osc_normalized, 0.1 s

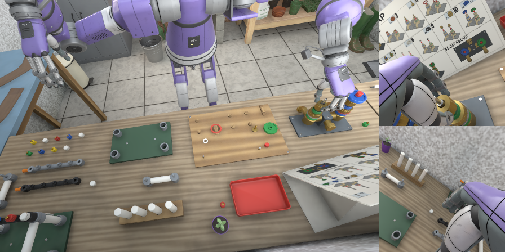R 295 -437 317, 0 0 -100, 100 0 0, 96, tips 15 -12 123, 21 106 124, 4 106 125, -13 107 122. L 455 386 128, 0 0 -100, -97 -25 0, 24, tips 15 -28 124, 25 -66 126, 6 -67 125, -10 -43 56. Base. Camera 791 -78 663, -53 -1 -85, 14 99 -9

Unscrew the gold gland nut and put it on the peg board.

[0.000, 0.000, 0.000, 0.000, 0.000, 0.000, -1.00, 0.000, 0.000, 0.000, 0.000, 0.000, 0.000, 0.000, 0.000, 0.000, 0.000, 0.000, 0.000, 0.000, 0.000, 0.000, 0.000, 0.000, 0.326, 0.81, 0.000, 0.000, 0.000, 0.000, 0.000, 0.000, 0.000, 0.000, 0.000, 0.000, 0.000, 0.000, 0.000, 0.000, 0.000]
